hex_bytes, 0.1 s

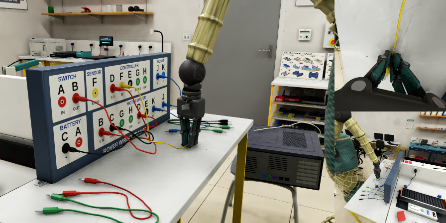R 80 361 996, 0 100 0, -83 0 57, 11. Camera 1233, 0 25 97, 100 -1 0

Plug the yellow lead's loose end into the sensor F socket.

7F877675E8008017D5FFF
